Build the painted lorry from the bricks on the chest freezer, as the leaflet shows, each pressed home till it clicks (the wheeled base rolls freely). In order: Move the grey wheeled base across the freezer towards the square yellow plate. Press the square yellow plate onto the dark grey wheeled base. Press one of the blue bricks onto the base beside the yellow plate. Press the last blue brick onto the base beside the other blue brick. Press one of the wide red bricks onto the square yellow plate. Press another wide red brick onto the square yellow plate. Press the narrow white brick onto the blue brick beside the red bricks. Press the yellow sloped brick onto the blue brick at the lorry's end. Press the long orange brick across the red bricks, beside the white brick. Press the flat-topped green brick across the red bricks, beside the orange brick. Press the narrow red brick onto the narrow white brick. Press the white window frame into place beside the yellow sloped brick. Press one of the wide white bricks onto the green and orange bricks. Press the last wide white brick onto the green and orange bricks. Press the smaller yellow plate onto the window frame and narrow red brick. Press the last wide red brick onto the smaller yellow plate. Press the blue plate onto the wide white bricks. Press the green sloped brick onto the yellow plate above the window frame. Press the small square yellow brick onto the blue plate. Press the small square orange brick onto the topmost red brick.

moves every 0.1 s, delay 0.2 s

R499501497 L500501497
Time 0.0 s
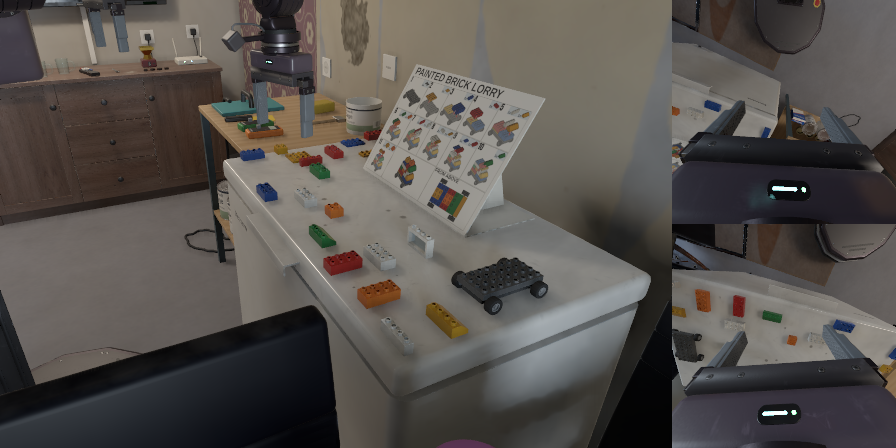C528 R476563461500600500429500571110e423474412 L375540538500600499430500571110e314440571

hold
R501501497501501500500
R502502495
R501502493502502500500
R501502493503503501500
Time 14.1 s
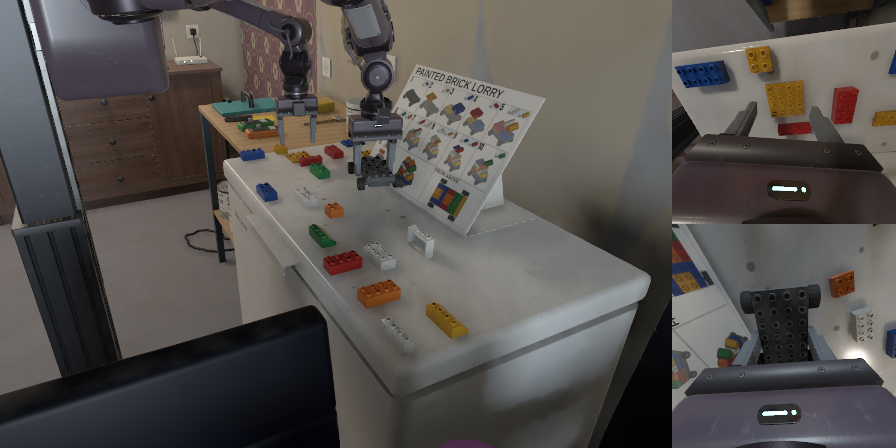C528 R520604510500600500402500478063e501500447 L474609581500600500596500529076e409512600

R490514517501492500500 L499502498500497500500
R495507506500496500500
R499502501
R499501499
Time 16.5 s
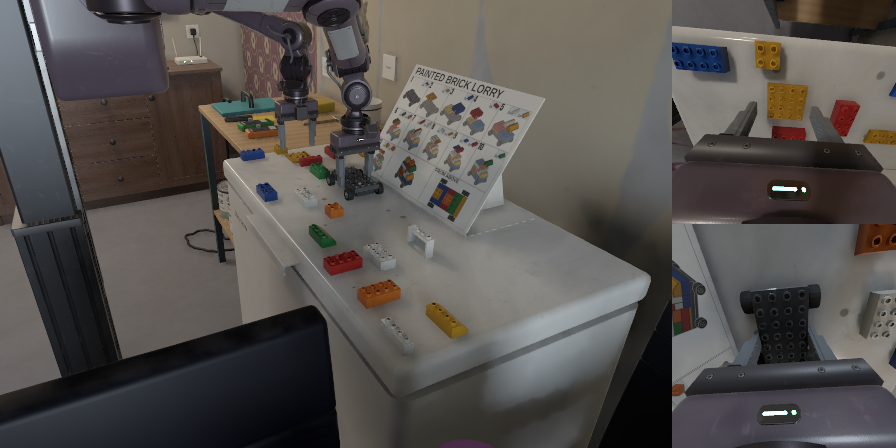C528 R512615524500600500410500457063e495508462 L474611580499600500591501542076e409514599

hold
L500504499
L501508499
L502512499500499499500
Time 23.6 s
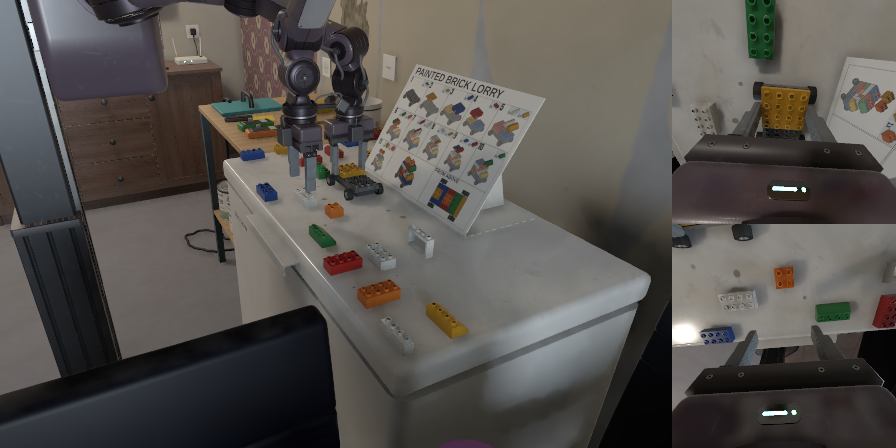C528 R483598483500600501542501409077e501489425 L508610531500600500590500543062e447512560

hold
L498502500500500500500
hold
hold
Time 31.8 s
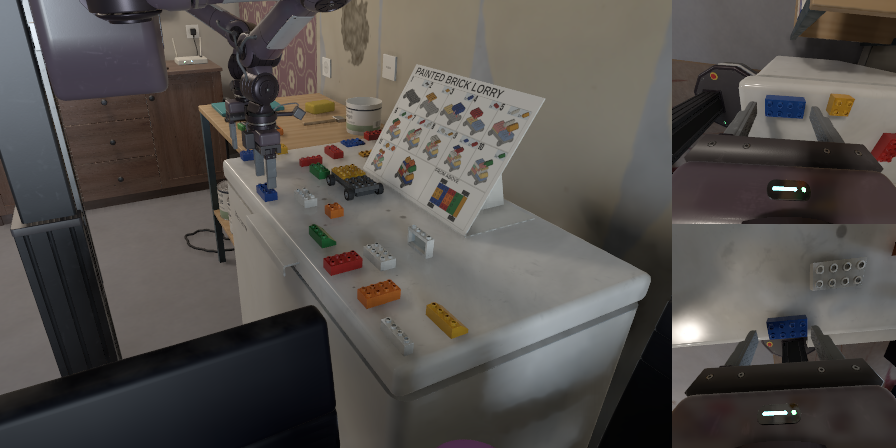C528 R459611516500600500542500409077e494503464 L440611582500600500591500542076e381505607

R500501499 L500500499
hold
R500502498
R499505497500499500500
R499509497
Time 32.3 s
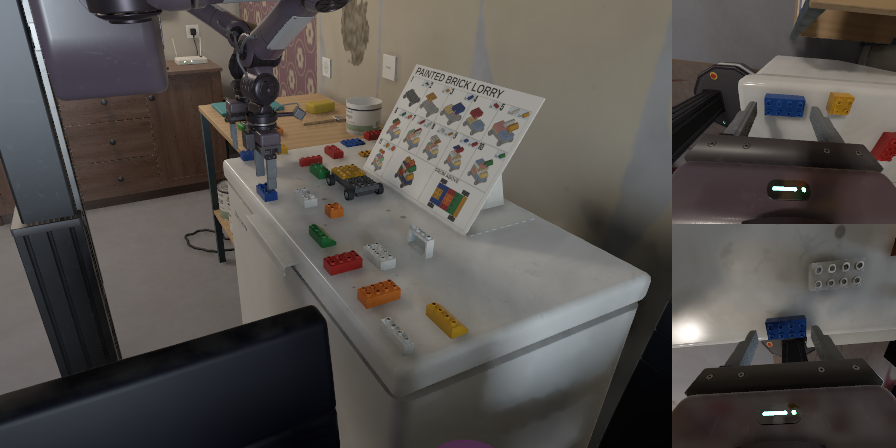C528 R459611516500600500542500409077e494503464 L441611582500600500591500542076e382505607

R500512497
R500513497
R500512498
R499509498500499500475
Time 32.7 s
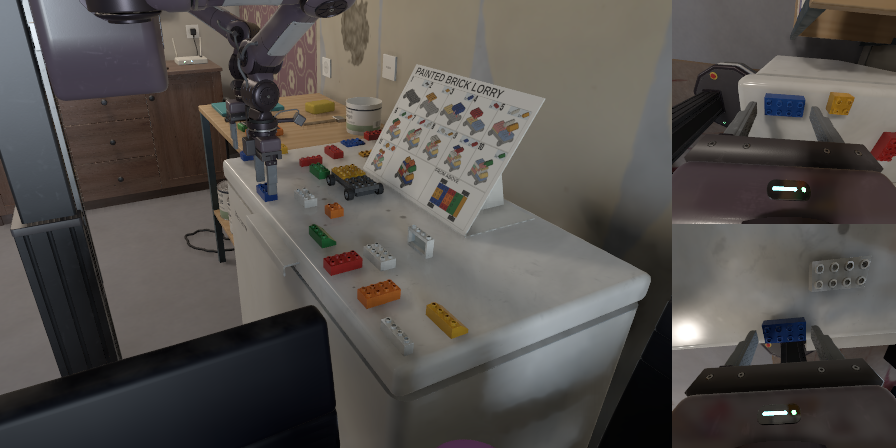C528 R459615515500600500543500410077e494505464 L441611582500600500591500542076e382505607

R499505499
R500503499
hold
hold
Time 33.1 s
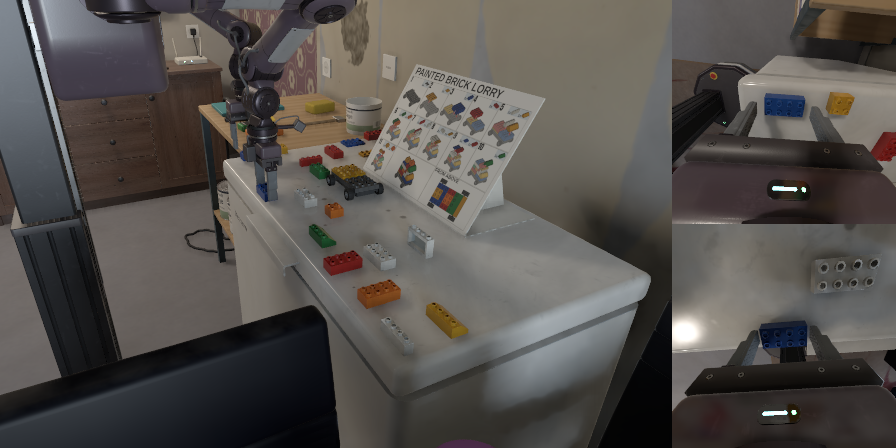C528 R459618515500600500544500410073e494507465 L441611582500600500591500542076e382505607

hold
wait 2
R500498499501501500500
R501493499501502500500
R507481500500506500500
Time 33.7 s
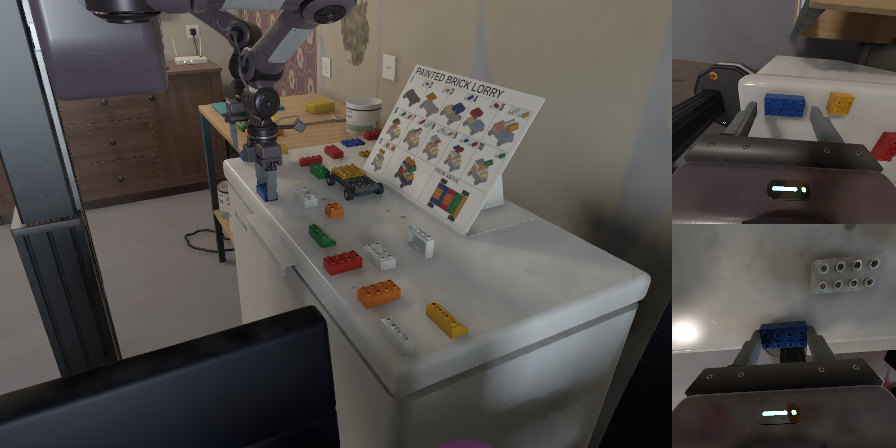C528 R459618515500600500544500410062e494507465 L441611582500600500591500542076e382505607

R513472500500512500500
R523471501500520500500
R532475501500527500500
R538485502500532500500
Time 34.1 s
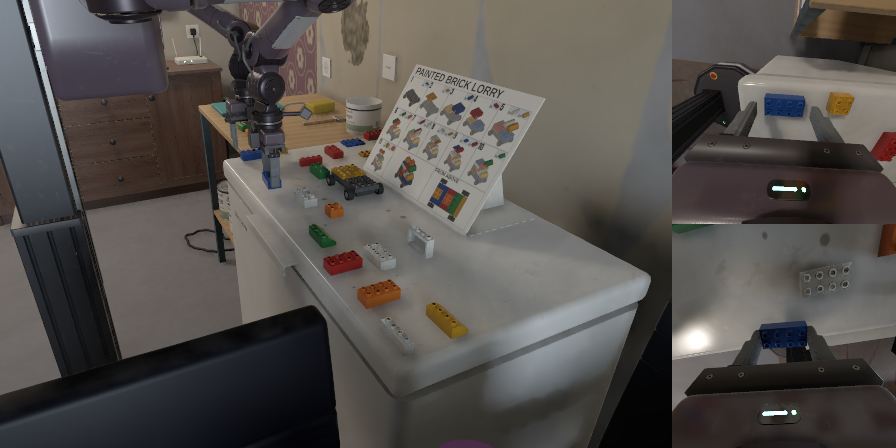C528 R464608515500600500531500405062e496503461 L441611582500600500591500542076e382505607

R541495502500535500500e505498486
R542499502500536500500
R542500502500535500500
R542501502500535500500
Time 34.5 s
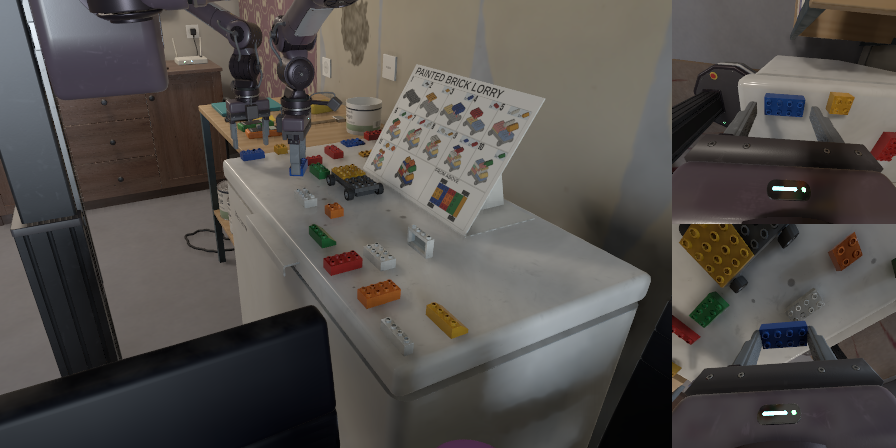C528 R481602517500600500482500402062e499500454 L441611582500600500591500542076e382505607

R542501502500536499500
R541503502500535499500
R539505502500532500500
R531507502500527500500
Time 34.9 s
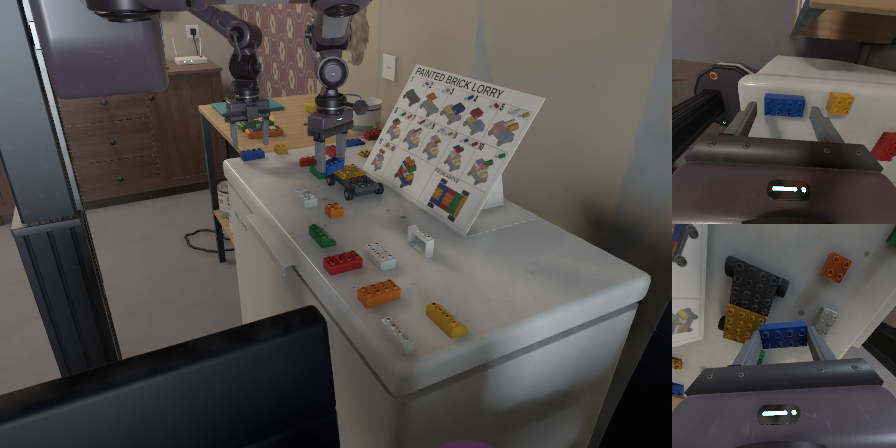C528 R500603518500600500433500426062e500504451 L441611582500600500591500542076e382505607

R523508501501520499500
R513507500501512499500
R506505499500506500500
R502504499
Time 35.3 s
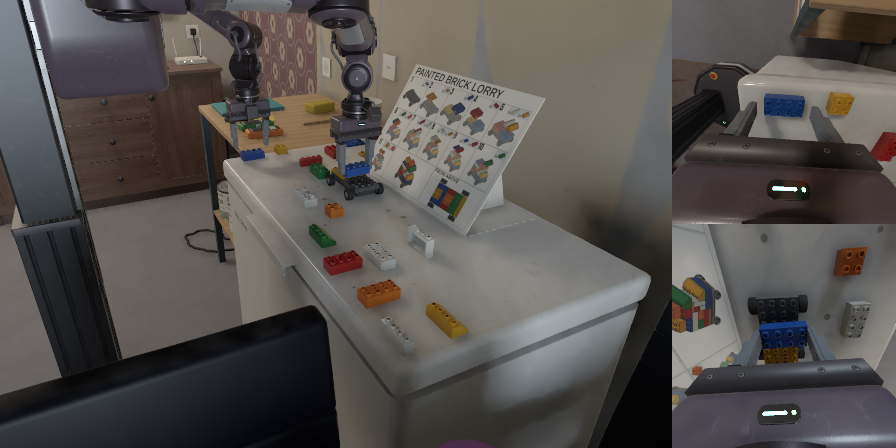C528 R512605519500600500412500453062e499508452 L441611582500600500591500542076e382505607

R500504499
hold
R499502499
hold
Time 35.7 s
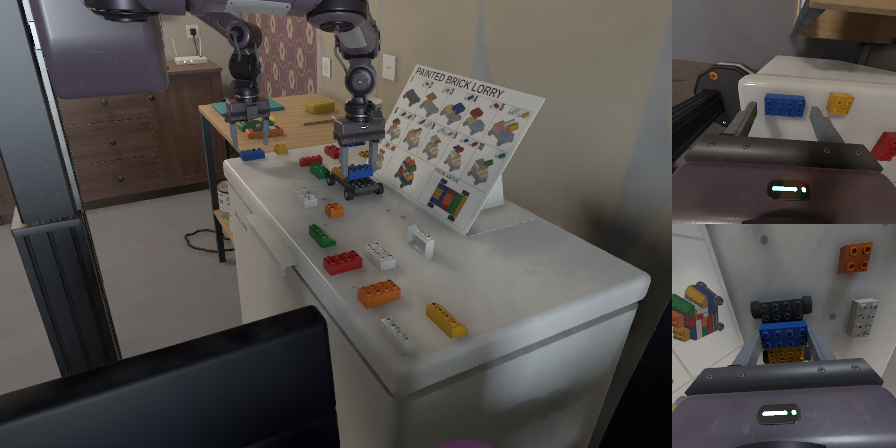C528 R514607520500600500409500458062e499509453 L441611582500600500591500542076e382505607

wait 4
R499500498
hold
R500500498
hold
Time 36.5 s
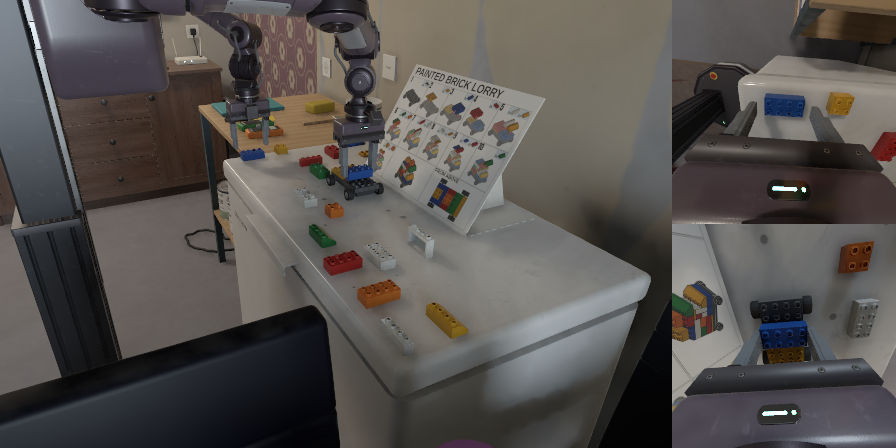C528 R513607520500600500409500458062e499510453 L441611582500600500591500542076e382505607

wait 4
R499501500
R499501502500499500500
hold
hold
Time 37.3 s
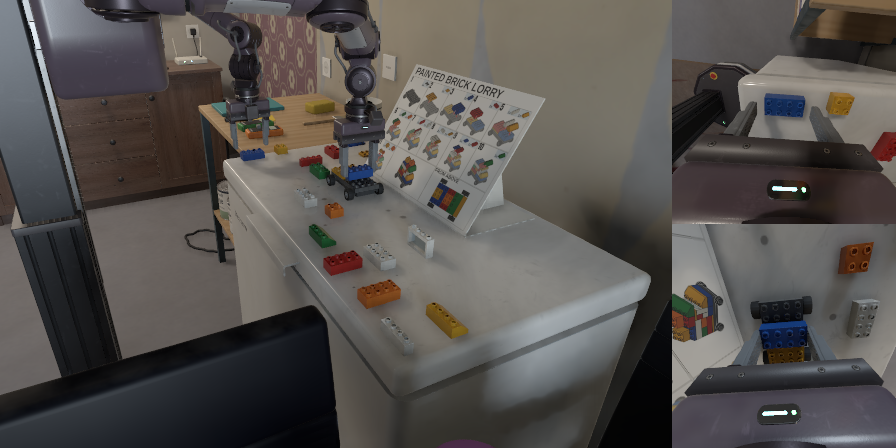C528 R514607520500600500409500458062e499510453 L441611582500600500591500542076e382505607

hold
hold
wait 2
R499502498501499500500
R499503498502499500500e501496498
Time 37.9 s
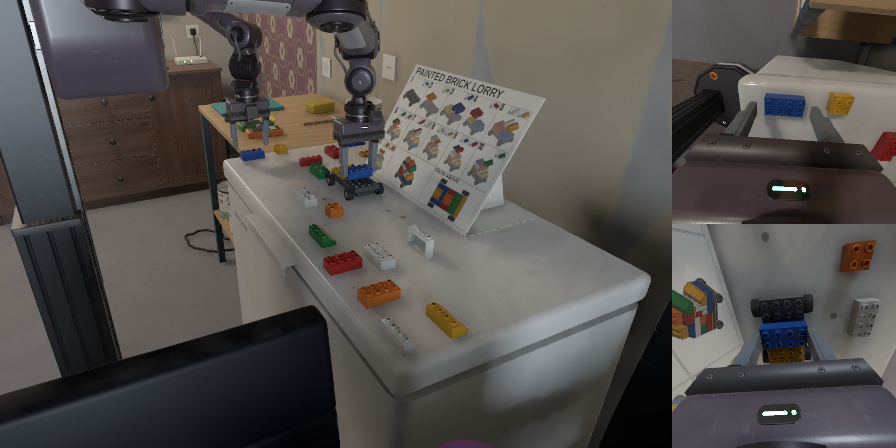C528 R514607520500600500410500457062e498510454 L441611582500600500591500542076e382505607

R500503498
R500502499
R499502500
hold
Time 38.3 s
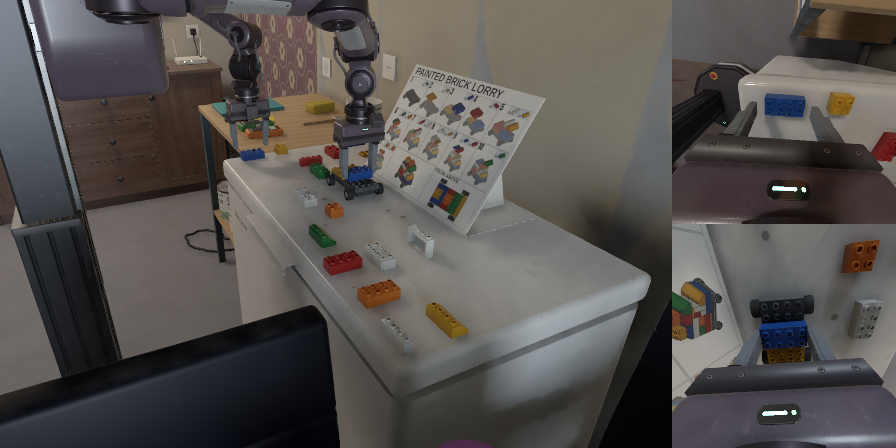C528 R514608520500600501410500456062e499509453 L441611582500600500591500542076e382506607

R499502499
R499502499
R499502499
R499503499
